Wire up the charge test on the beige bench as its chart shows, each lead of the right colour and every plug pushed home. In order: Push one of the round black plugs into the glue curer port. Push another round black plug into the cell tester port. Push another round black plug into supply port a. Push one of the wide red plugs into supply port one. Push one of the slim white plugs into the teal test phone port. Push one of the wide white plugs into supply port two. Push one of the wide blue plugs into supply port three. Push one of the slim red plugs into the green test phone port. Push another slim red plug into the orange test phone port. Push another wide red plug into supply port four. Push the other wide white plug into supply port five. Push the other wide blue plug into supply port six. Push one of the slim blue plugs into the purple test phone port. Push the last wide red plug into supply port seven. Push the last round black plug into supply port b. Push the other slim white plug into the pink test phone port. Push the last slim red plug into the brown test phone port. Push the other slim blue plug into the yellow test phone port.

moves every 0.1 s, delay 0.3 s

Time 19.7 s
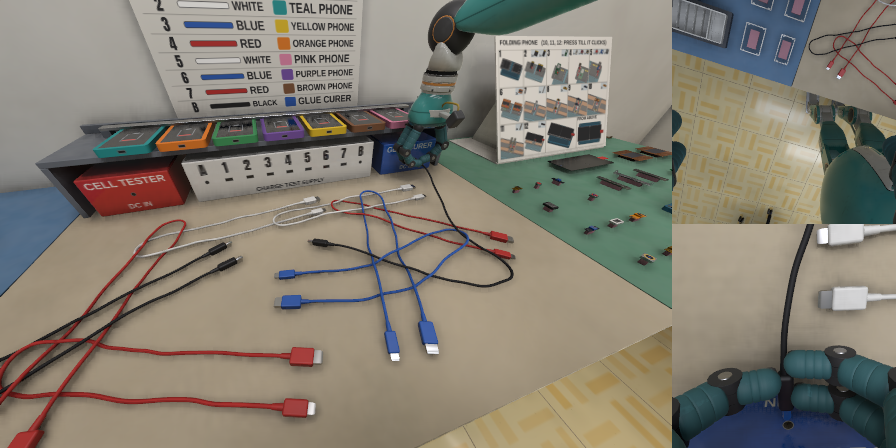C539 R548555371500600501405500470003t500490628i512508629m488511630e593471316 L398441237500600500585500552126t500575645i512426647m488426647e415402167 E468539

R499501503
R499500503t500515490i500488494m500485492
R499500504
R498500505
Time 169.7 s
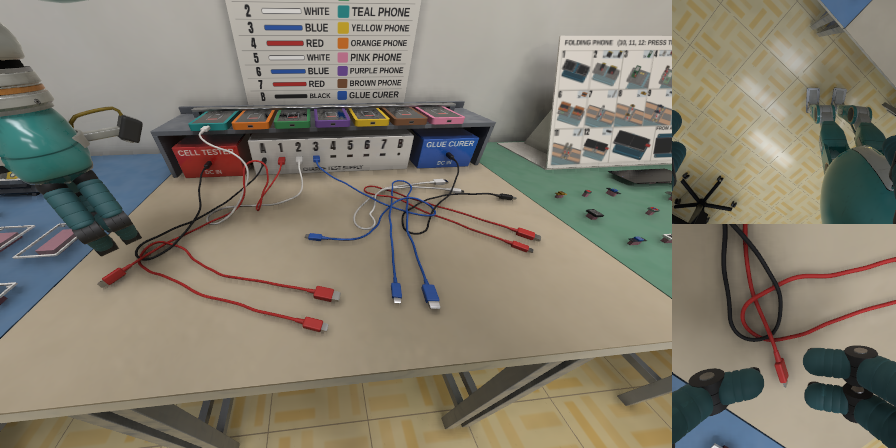C539 R429549303501600500579499439023t500480629i512519631m488519630e503475316 L399441213500600500570500571126t500575645i512426647m488426647e433402149 E454539

hold
R500501500
hold
R500500501t500505500i500496500m500496500
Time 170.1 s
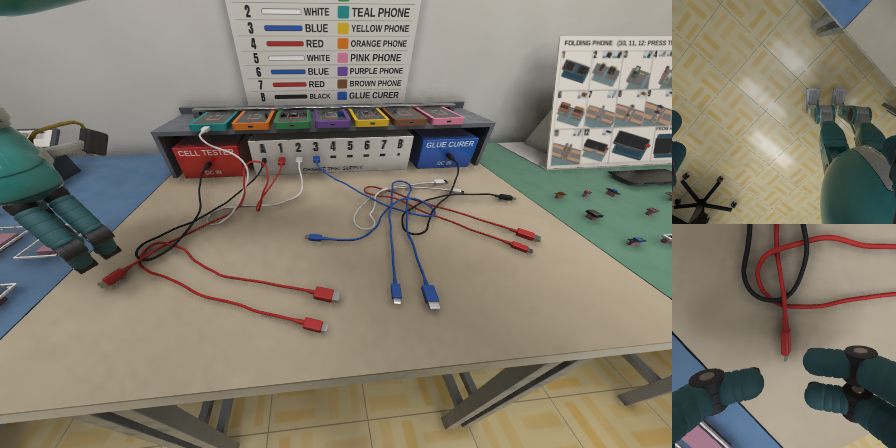C539 R424551298501600500589500454023t500480629i512519631m488519630e497476309 L399441213500600500570500571126t500575645i512426647m488426647e433402148 E454539

R504504501t500506500i500495500m500495500
R507509503500501501500i500495500
R510514504t500503500i500495500m500495500
R510516504t500499500i500499500m500499500
R507515503t500501499i500497499m500497499
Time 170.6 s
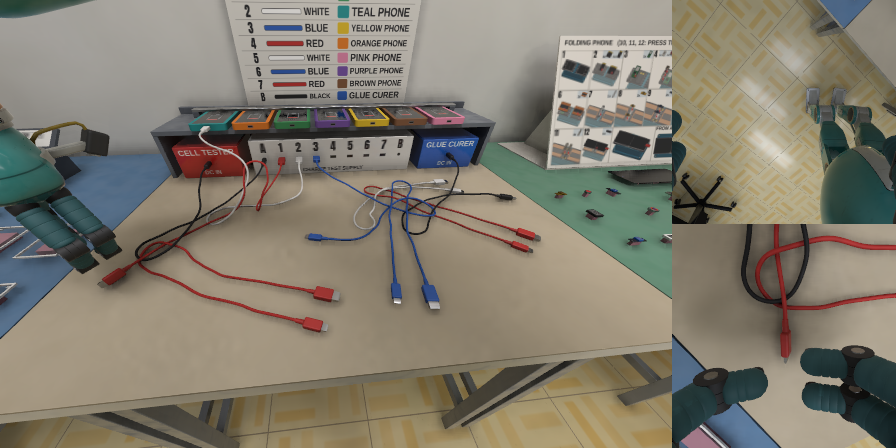C539 R425551299501600500589500454017t500483629i512517631m488517630e497477310 L399441213500600500570500571126t500575645i512426647m488426647e433402149 E454539

R503511501t500502500i500499500m500498500
R501506500t500502499i500497499m500497499
Rt500501501i500500501m500499501
Rt500502499i500498499m500498499
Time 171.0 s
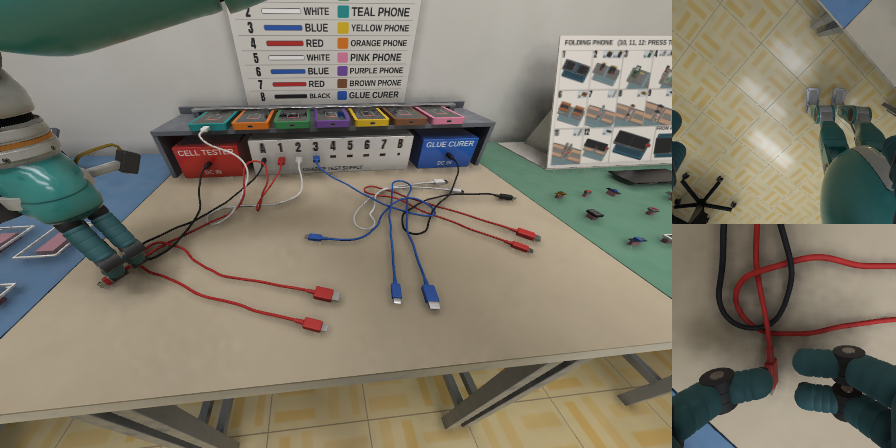C539 R429558300500600500588500453011t500485629i512513630m488513630e500480312 L399441213500600500570500571126t500575645i512426647m488426647e433402148 E454539

Rt500500501i500501501m500501501
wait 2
R500502500
R500503500
R500504500499500500500
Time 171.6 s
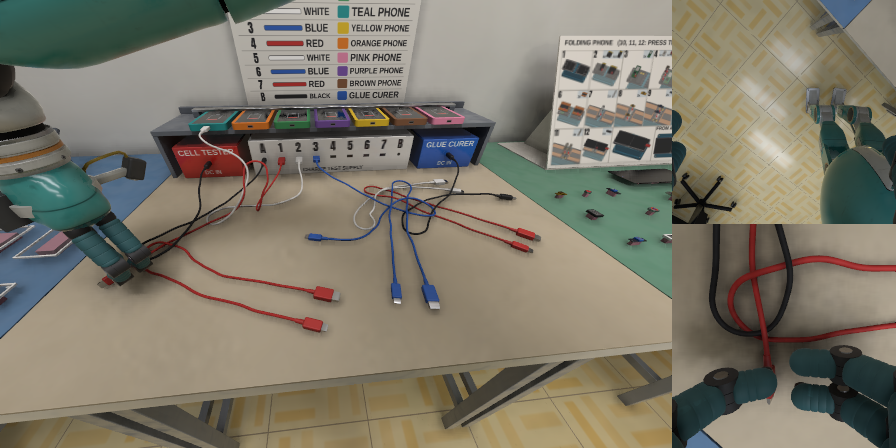C539 R429559300500600500588500453008t500487629i512512631m488512631e501481312 L399441213500600500570500571126t500575645i512426647m488426647e433402148 E454539

R499503500
R498502501
R497502501
R496502502
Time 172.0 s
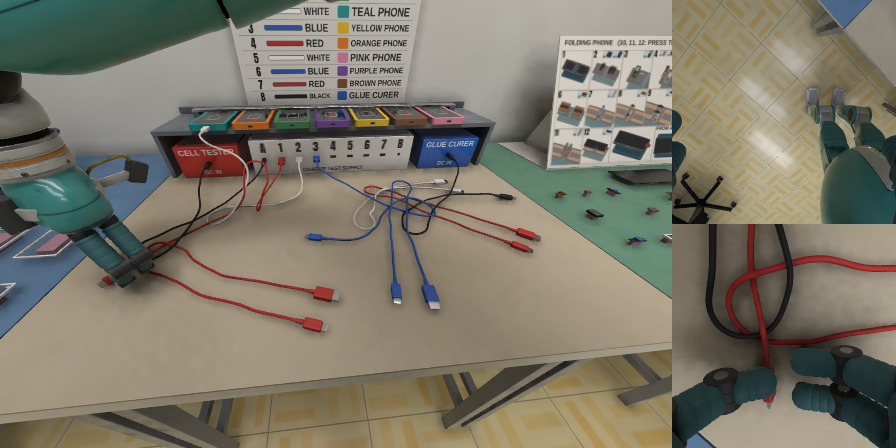C539 R429561300500600499588500453008t500487629i512512631m488512631e501482312 L399441213500600500570500571126t500575645i512426647m488426647e433402149 E454539

R496502502
R496503502
R496504502t500498502
R496505502
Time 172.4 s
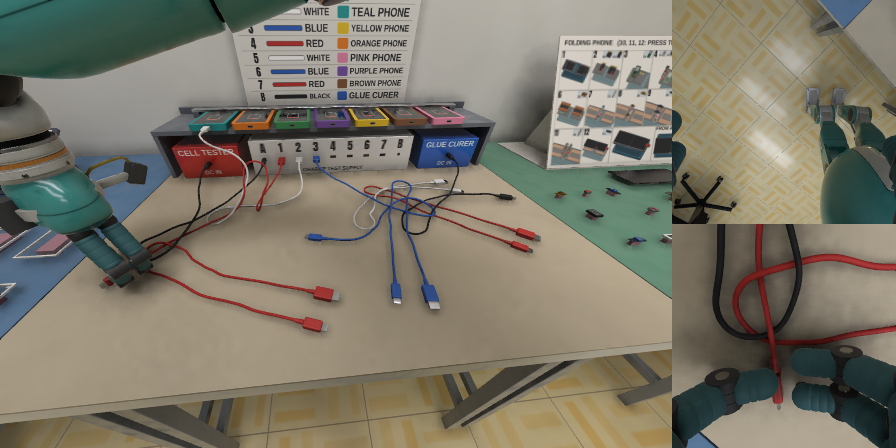C539 R428561301500600499588500453007t500488628i512512631m488512631e500482311 L399441213500600500570500571126t500575645i512426647m488426647e433402149 E454539

R498506501t500497504
R500505500t500497504
Rt500499501
Rm500500501
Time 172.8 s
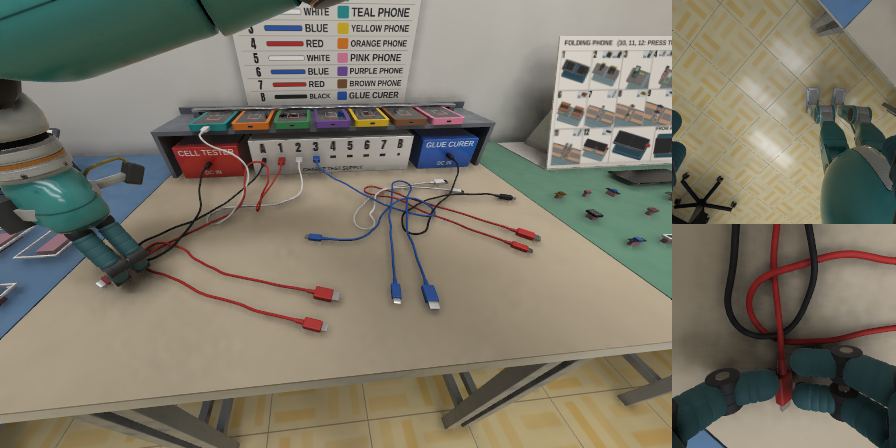C539 R426562302499600499588500453007t500488628i512512631m488512631e498483309 L399441213500600500570500571126t500575645i512426647m488426647e433402149 E454539

Rt500501499
hold
Rt500501499
hold
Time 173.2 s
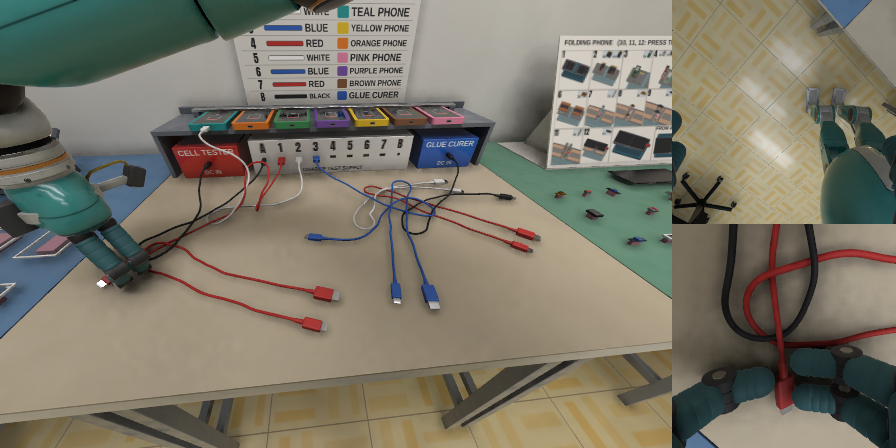C539 R426563302500600499588500453009t500486630i512512631m488512630e498483309 L399441213500600500570500571126t500575645i512426647m488426647e432402149 E454539

Rt500501499
hold
Rm500499501
hold
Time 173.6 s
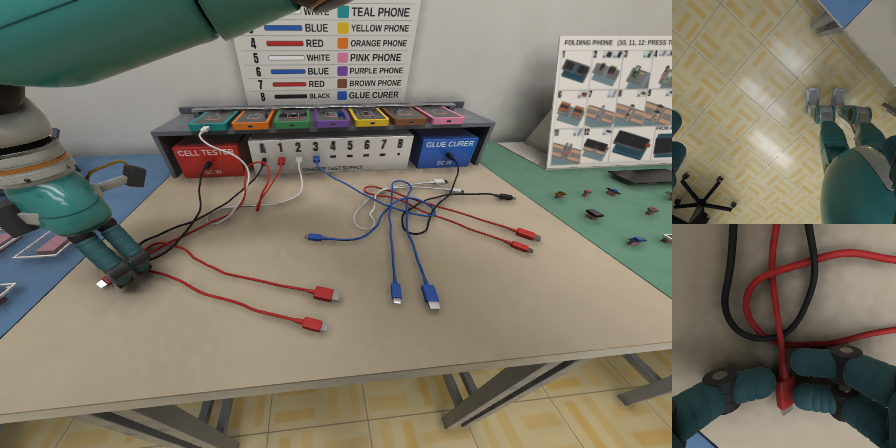C539 R426563302500600499588500453009t500487630i512512631m488512630e498483309 L399441213500600500570500571126t500575645i512426647m488426647e433402149 E454539

hold
hold
hold
hold
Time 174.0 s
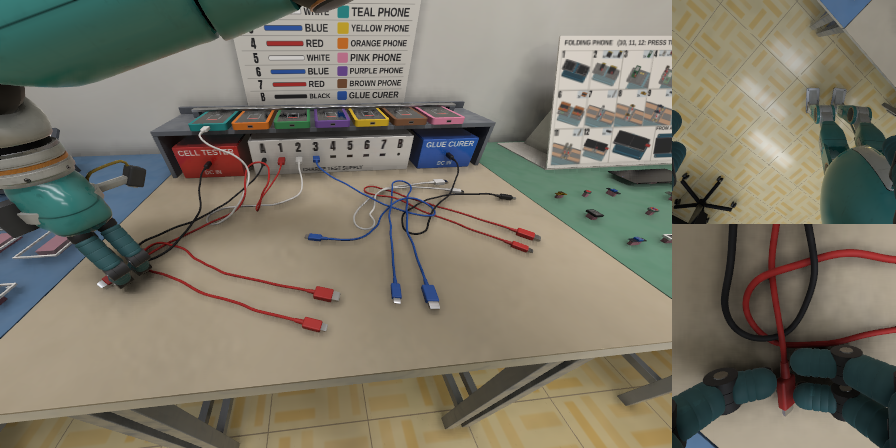C539 R426563302500600499588500453008t500487629i512512631m488513631e498483309 L399441213500600500570500571126t500575645i512426647m488426647e433402149 E454539

Rm500499499
Rm500500499
R500501500
R500502500
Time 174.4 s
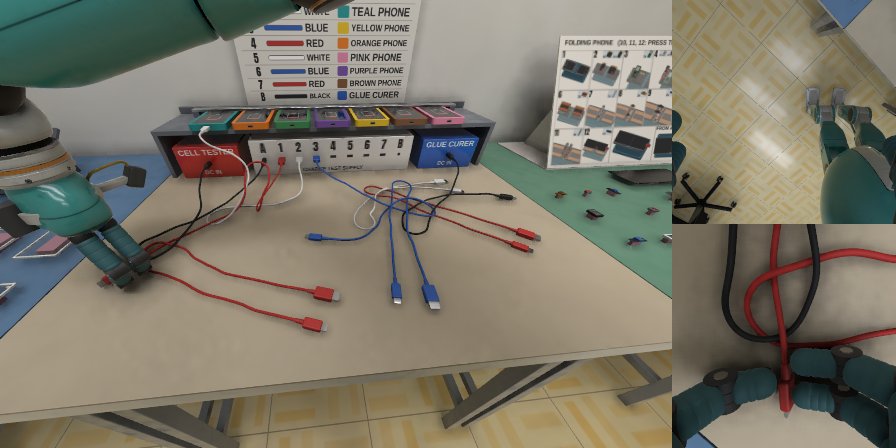C539 R426563302500600499588500453008t500487629i512512631m488512632e498483309 L399441213500600500570500571126t500575645i512426647m488426647e433402148 E454539

R500502500
R500502500
R500502500
R500502500
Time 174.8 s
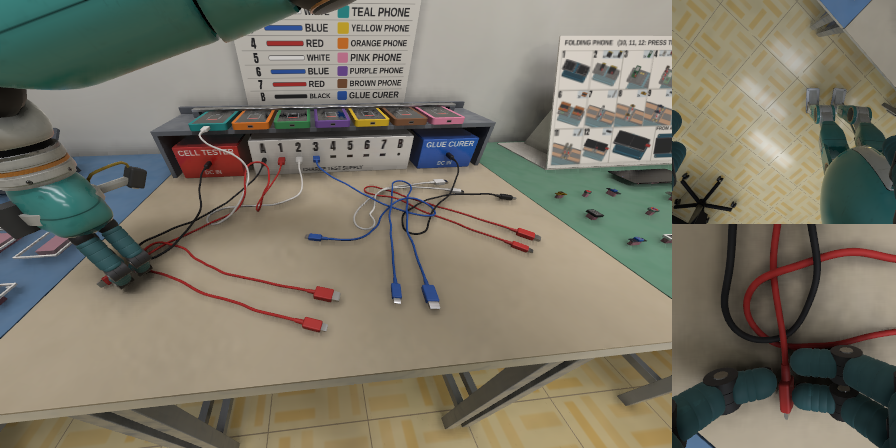C539 R426563302500600499588500453008t500487629i512512631m488512631e498484309 L399441213500600500570500571126t500575645i512426647m488426647e433402148 E454539

hold
hold
R499500498
R498500496t500504500i500496500m500496500
Ri500495500m500495500
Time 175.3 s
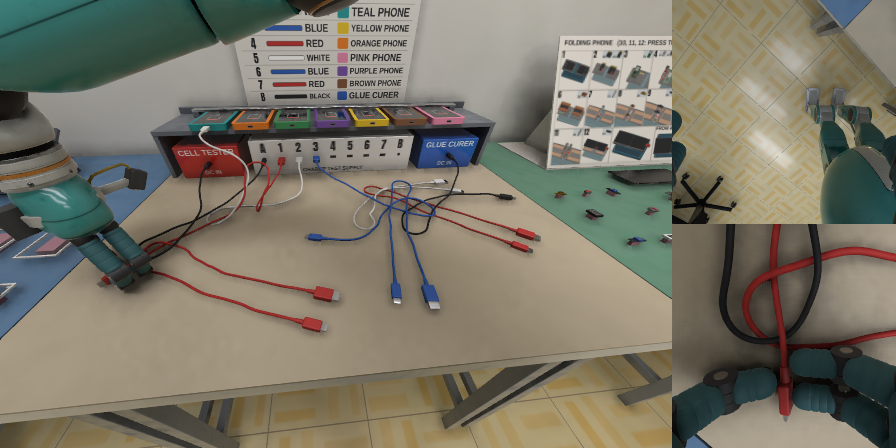C539 R426564302500600500588500453008t500487629i512512630m488512631e498484308 L399441213500600500570500571126t500575645i512426647m488426647e433402149 E454539

Rt500504500i500495500m500495500
R500499500t500502498i500497498m500497498
Rt500509494i500492495m500492495
Rt500515490i500487492m500487492
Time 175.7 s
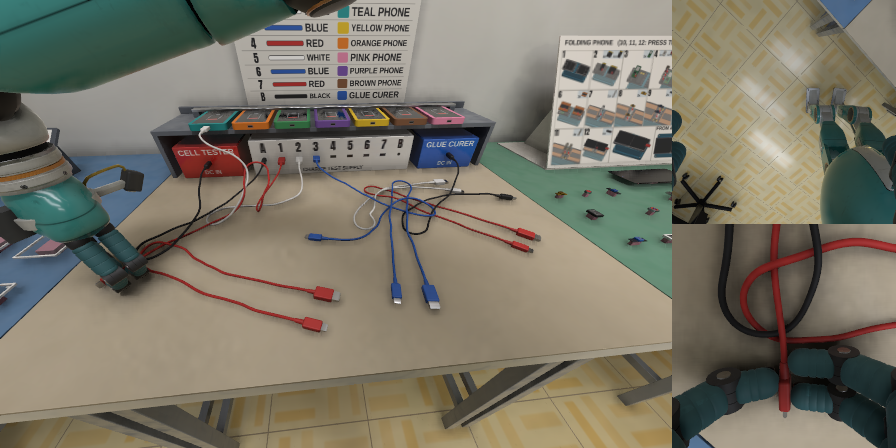C539 R425564301500600500588500453004t500489629i512510631m488510631e497484308 L399441213500600500570500571126t500575645i512426647m488426647e433402149 E454539

Rt500516489i500486491m500486491
Ri500487492
hold
hold
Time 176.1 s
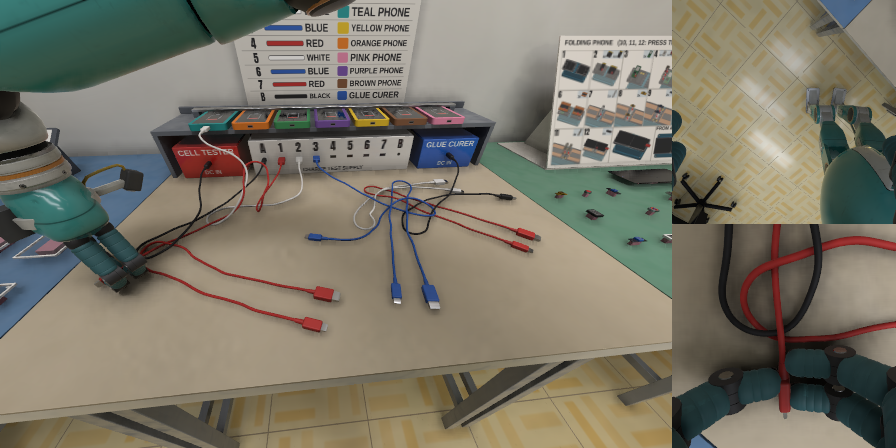C539 R425563301500600499588500453001t500490629i512508630m488509631e497484308 L399441213500600500570500571126t500575645i512426647m488426647e433402148 E454539

R499499496500499500500
R498497491501497500500
R497496484501495500500
R497497480500494499500
R497499475500493499500
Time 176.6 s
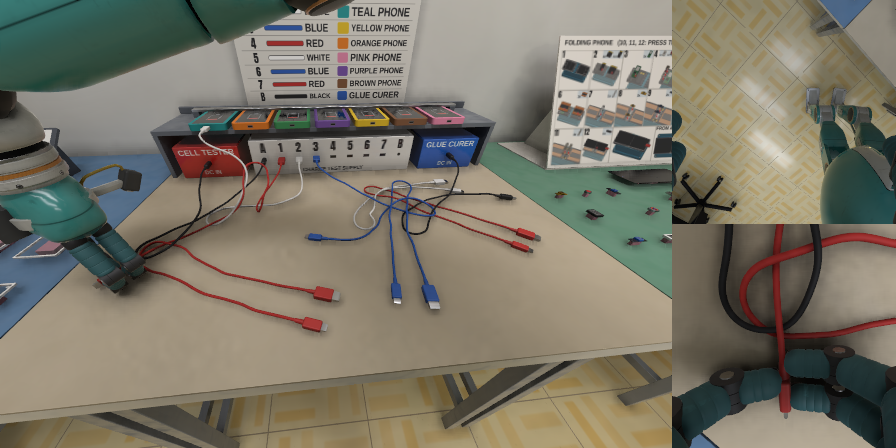C540 R425563299500600500589500454001t500490629i512508630m488509631e497484308 L399441213500600500570500571126t500575645i512426647m488426647e433402148 E454539

R497499472500493500500
R498500472500493500500e493497492
R498500474500493500500
R498501477500494500500
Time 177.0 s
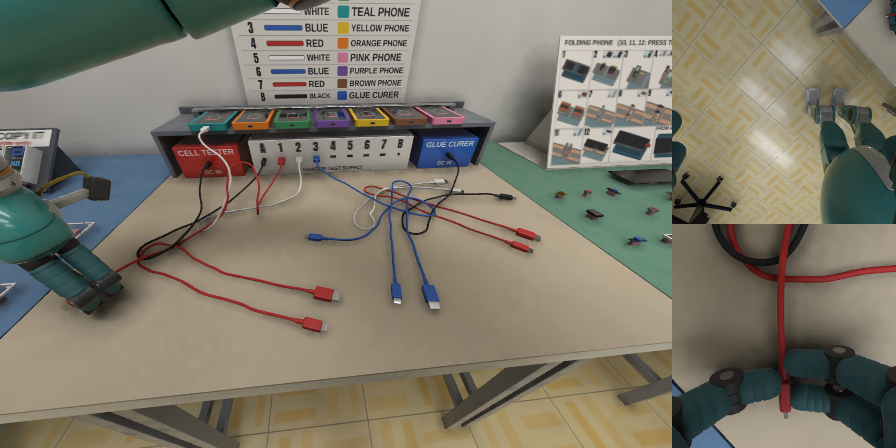C539 R424562290500600500593500463001t500490629i512508630m488509631e495483305 L399441213500600500570500571126t500575645i512426647m488426647e433402148 E454539

R498501481500495500500
R498503487500496500500
R498504492
R499504496499499500500t500509493i500493495m500492494
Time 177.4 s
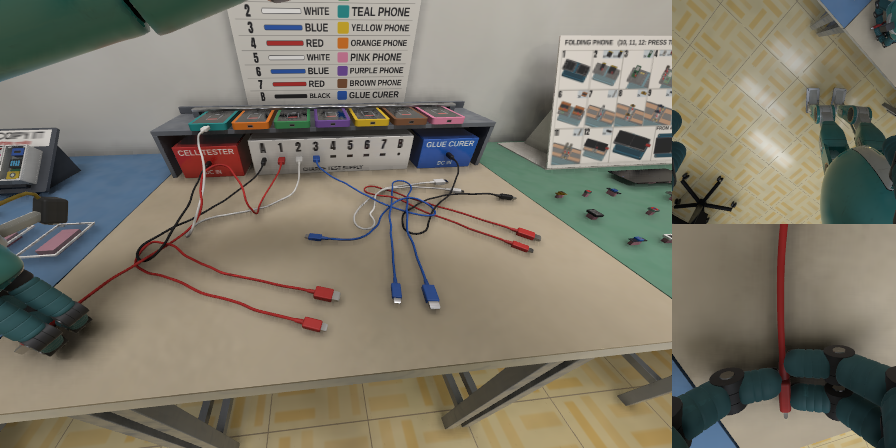C539 R423562279500600501596500472001t500490629i512508630m488509631e492483301 L399441213500600500570500571126t500575645i512426647m488426647e433402149 E454539

Rt500498498i500504498m500503498
Rt500489502i500511500m500510500
Rt500487503i500512501m500511501
Rt500489502i500510502m500510501
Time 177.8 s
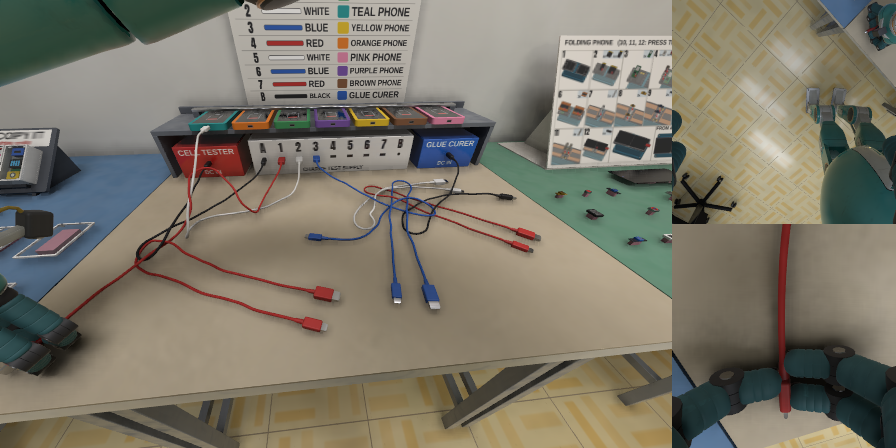C539 R422563276500600500597500475001t500490628i512508630m488509630e490484299 L399441213500600500570500571126t500575645i512426647m488426647e433402149 E454539

Rt500496500i500504501m500504501
Rm500501500
hold
Rt500501500
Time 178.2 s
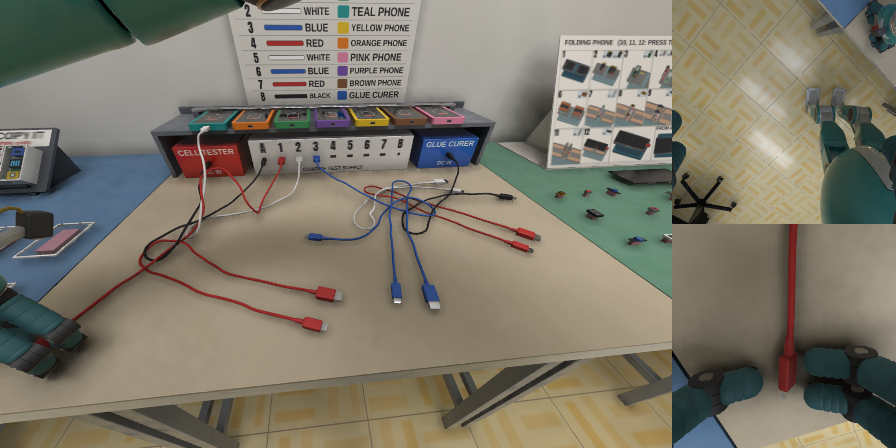C539 R422563276500600500597500475025t500478630i512520631m488520631e490484299 L399441213500600500570500571126t500575645i512426647m488426647e433402148 E454539

R500499500
R500493500
R500485500
R500478498t500502499i500498499m500498499
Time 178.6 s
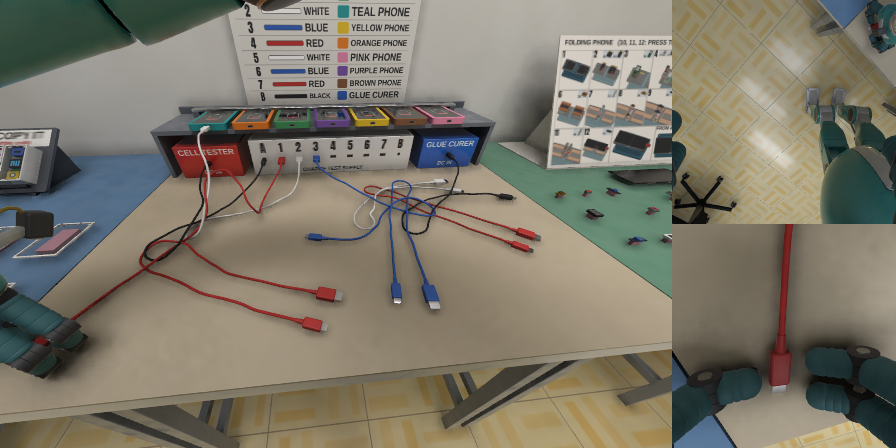C539 R422563276500600500597500475025t500479630i512520631m488520631e490484299 L399441213500600500570500571126t500575645i512426647m488426647e433402148 E454539

R499474495t500500499i500499500m500499500
R499478494t500502499i500498499m500498499
R499485495t500500501i500499500m500500501
R500492498t500500501
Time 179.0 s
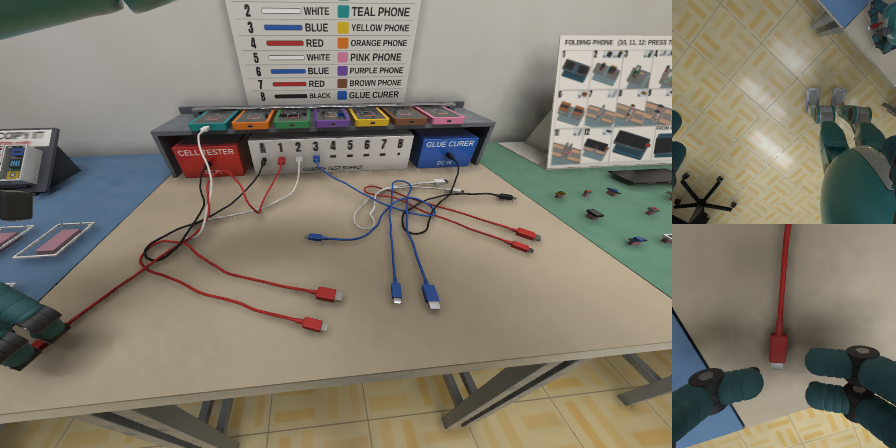C539 R422556276500600500597500475023t500480629i512520630m488520630e491481301 L399441213500600500570500571126t500575645i512426647m488426647e433402148 E454539

Ri500500501
hold
hold
hold
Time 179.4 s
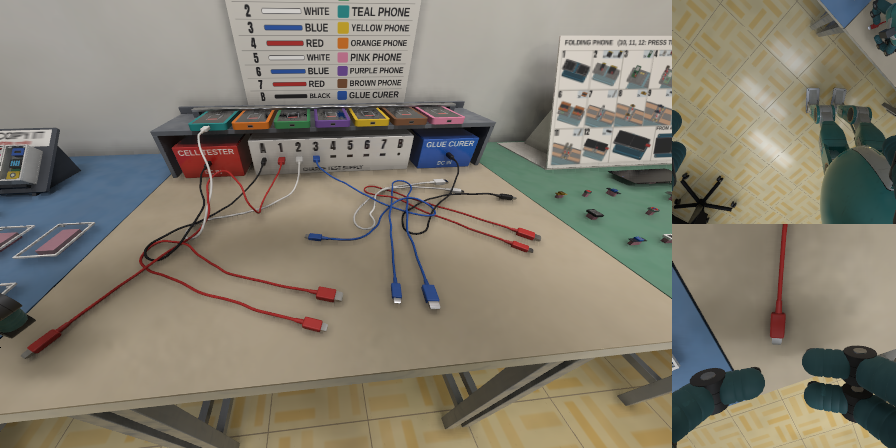C539 R422550274500600500597500475022t500480630i512519630m488519631e490477301 L399441213500600500570500571126t500575645i512426647m488426647e433402149 E454539

hold
R499501500
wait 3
R501507505501501500500
R501516510501503500500
R502525514500505500500
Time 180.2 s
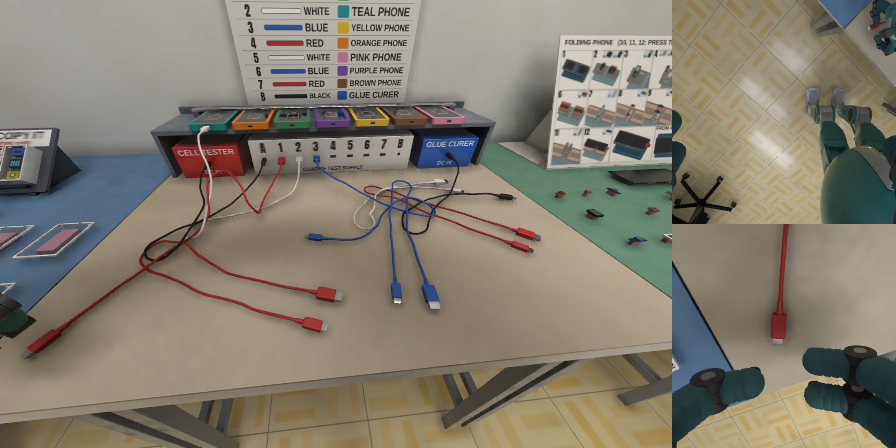C539 R421550274500600500597500475022t500480630i512519631m488519631e490477301 L399441213500600500570500571126t500575645i512426647m488426647e433402148 E454539

R502529515500505500500e504513500
R501526511
R500518504500501500500
R501510500
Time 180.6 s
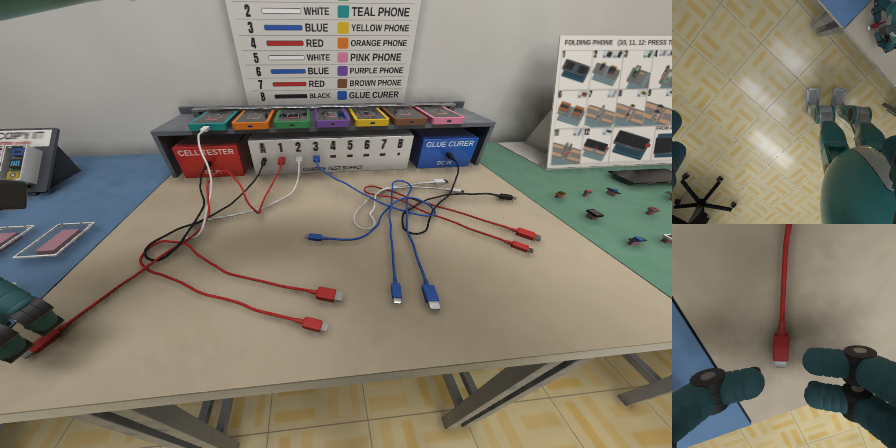C539 R422557278500600500596500471022t500480630i512519631m488519631e491481301 L399441213500600500570500571126t500575645i512426647m488426647e433402149 E454539

hold
Ri500501500
R500505500500500500500
Rt500504501i500496501m500496501
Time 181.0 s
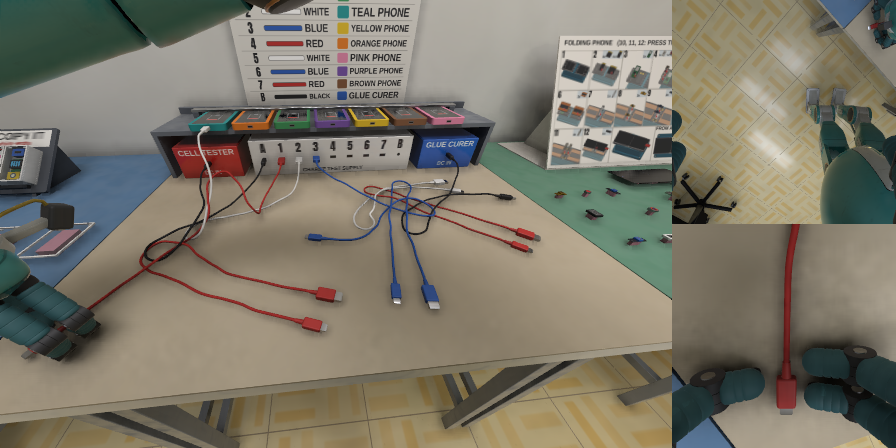C539 R422564281500600500595500468022t500480629i512518630m488519630e491484300 L399441213500600500570500571126t500575645i512426647m488426647e432402149 E454539

R501503500
R501501500t500504501
R500501500t500502499i500498499m500498499
Rt500508496i500493497m500493497
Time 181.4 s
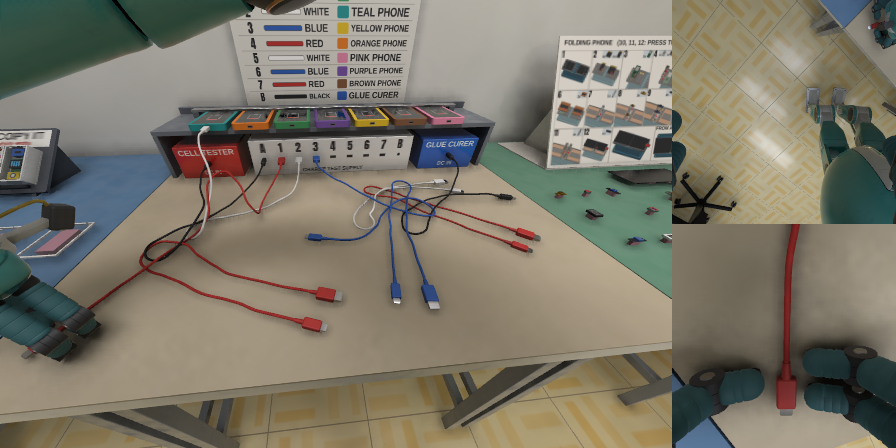C539 R422564281500600500595500469021t500480629i512518630m488519630e491484300 L399441213500600500570500571126t500575645i512426647m488426647e432402149 E454539

Rt500513492i500489494m500489494
Rt500510494i500491496m500491496
Rt500505498i500496499m500494498
Rt500509496i500494498m500491497
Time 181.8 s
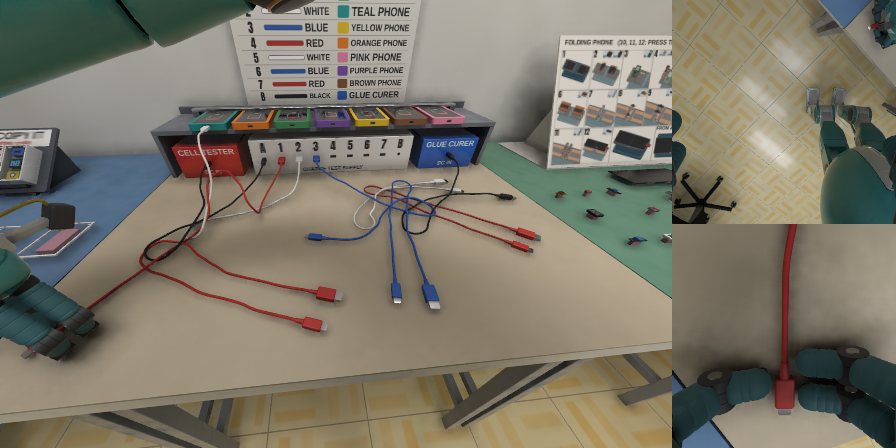C539 R422564281500600500595500468012t500485628i512514629m488515629e492484301 L399441213500600500570500571126t500575645i512426647m488426647e432402149 E454539

Rt500513493i500491496m500488495
Rt500514492i500489495m500487494
Rt500514491m500486493
R500499500i500488494
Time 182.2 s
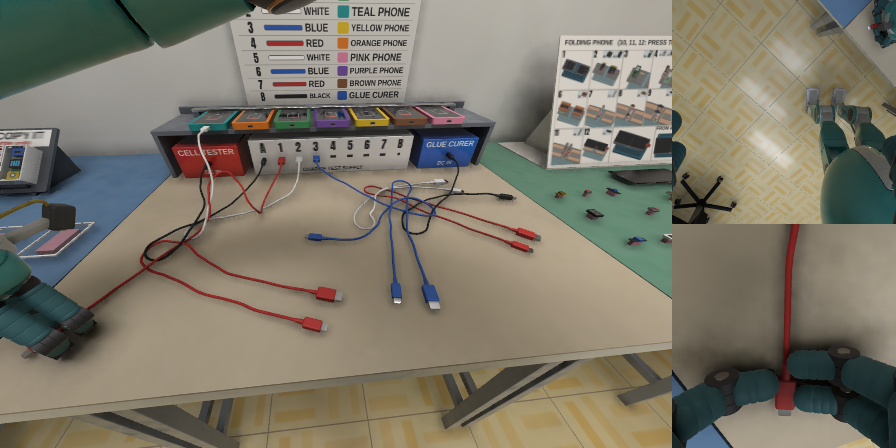C539 R422564281500600500595500468006t500488627i512510628m488513629e492484300 L399441213500600500570500571126t500575645i512426647m488426647e433402148 E454539

R500495500t500515490m500485492
R500488500
R500482500
R500481500
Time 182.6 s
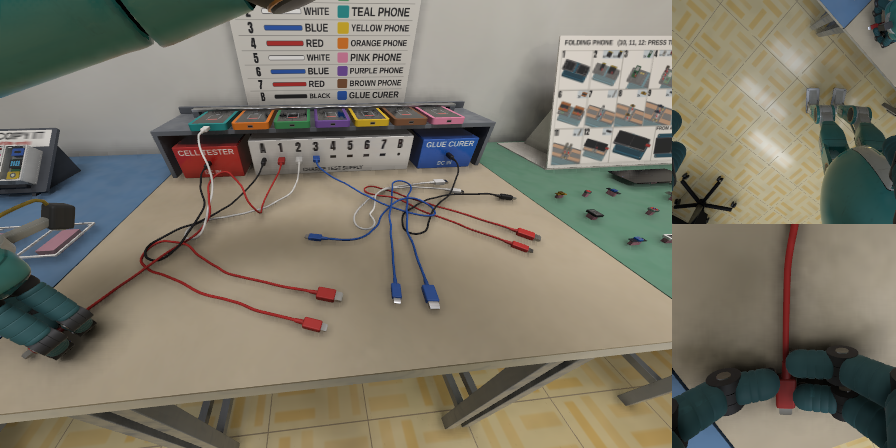C539 R422564281500600500595500468005t500489628i512509629m488512630e492484301 L399441213500600500570500571126t500575645i512426647m488426647e433402149 E454539

R500482500
R500484500
R500487499
R500492500
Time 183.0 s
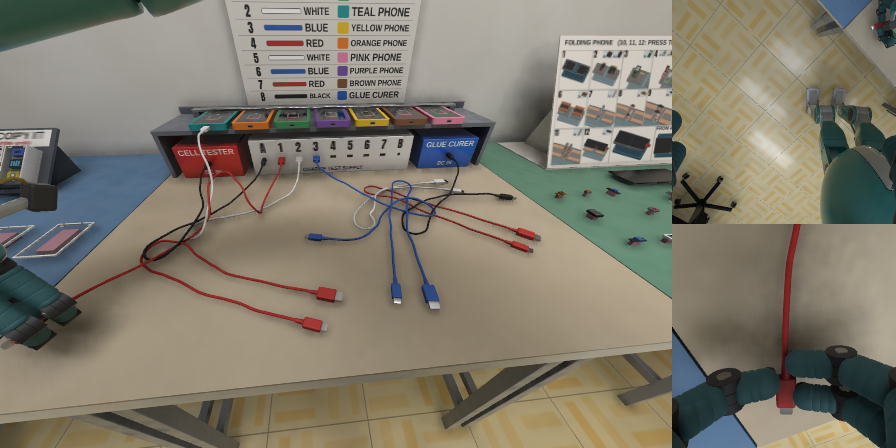C539 R422557281500600500595500468005t500489629i512509630m488512630e492480302 L399441213500600500570500571126t500575645i512426647m488426647e433402148 E454539

R500496500
hold
hold
hold
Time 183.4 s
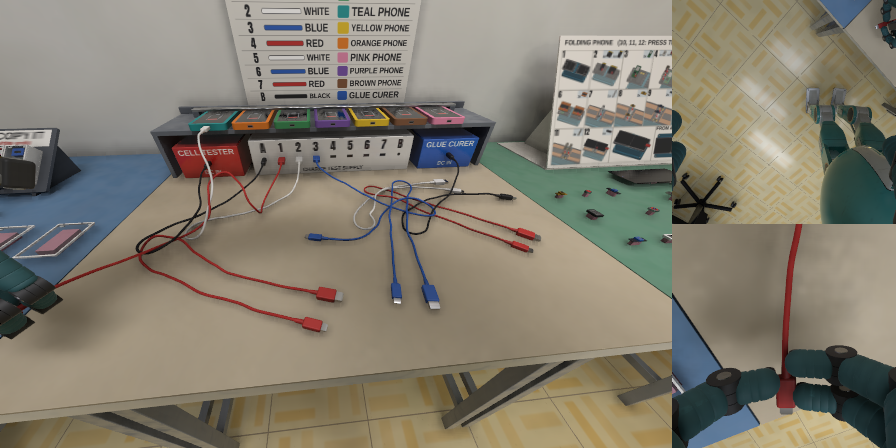C539 R422551280500600500595500468005t500489629i512509630m488512630e492477304 L399441213500600500570500571126t500575645i512426647m488426647e433402148 E454539

R502499503500506500500
R504497506500512500500
R506495510500520500500e506494509
R509493513500528500500
R511490517500534500500
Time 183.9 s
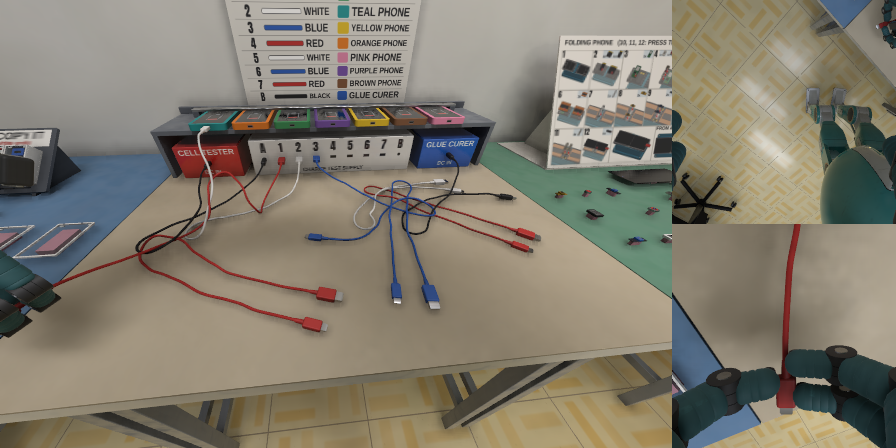C539 R423551281500600500594500465005t500489629i512509630m488512630e493477304 L399441213500600500570500571126t500575645i512426647m488426647e433402149 E454539

R513490519500539499500
R513489520500541499500
R513489520500541500500e515492516
R515489521500540500500e517491517
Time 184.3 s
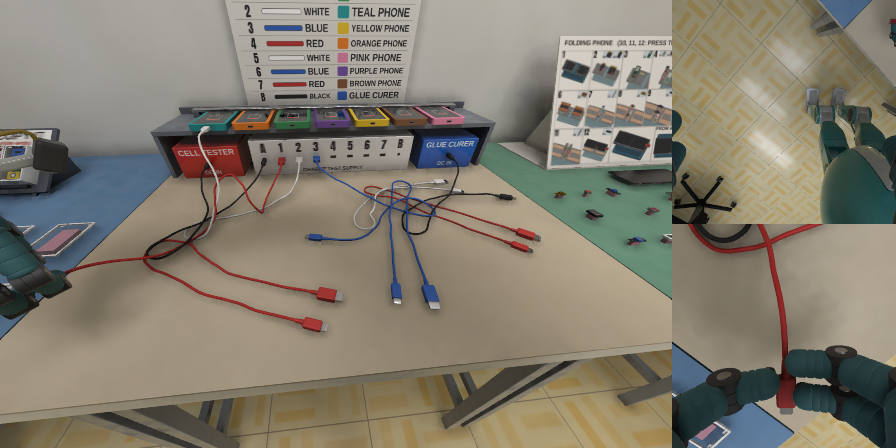C539 R426548286500600500573501432005t500489629i512509630m488512630e497475310 L399441213500600500570500571126t500575645i512426647m488426647e433402149 E454539

R517488523500539500500e519492518
R520488526500539499500e522493520
R523487529500539499500e526492520
R526486533500539500500e530491521
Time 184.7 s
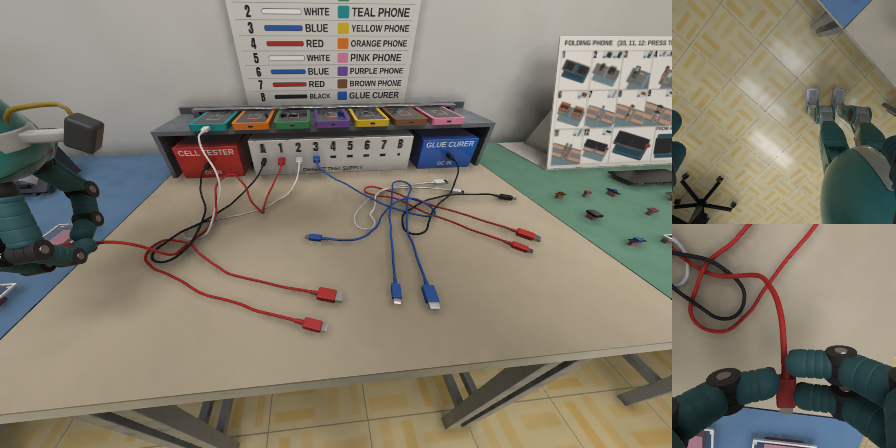C539 R432543295500600500521501402005t500489629i512509630m488512630e504472317 L399441213500600500570500571126t500575645i512426647m488426647e433402148 E454539

R529484536500540500500e534489520
R531486536500541499500e535490519
R531485537500540500500e535489517
R531487538500537500500
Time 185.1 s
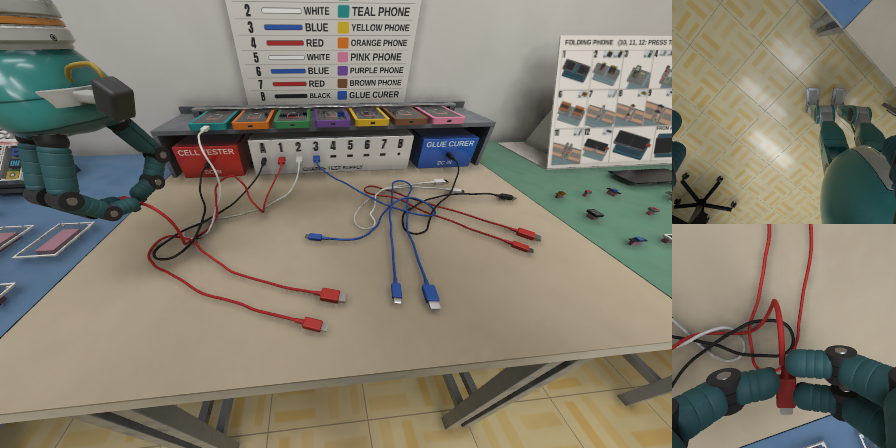C539 R442537308500600501462500407005t500489629i512509630m488512630e515468325 L399441213500600500570500571126t500575645i512426647m488426647e433402148 E454539

R532488540500534499500
R533493542500526499500
R533498543500519498500
R532502543500515498500
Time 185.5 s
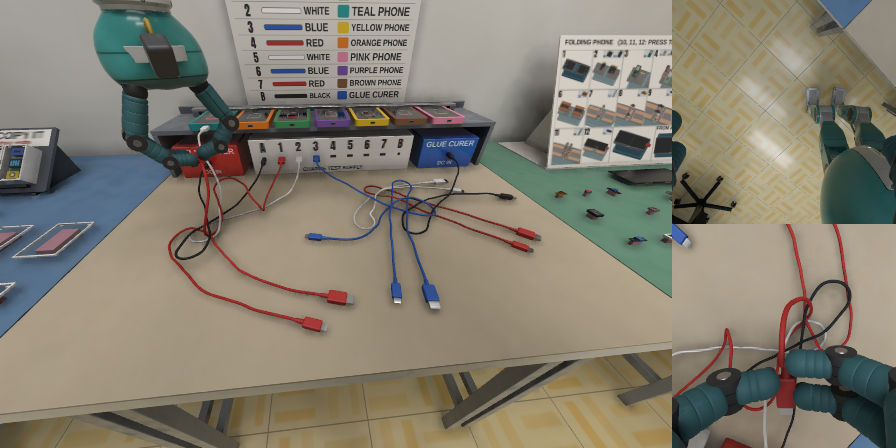C539 R456531324499600501417500444005t500489629i512509630m488512630e531464333 L399441213500600500570500571126t500575645i512426647m488426647e433402148 E454539

R531504542500514499500e525497504
R526507540500511499500e518499502
R518509538500508499500e509503501
R509510535500505499500e499506500
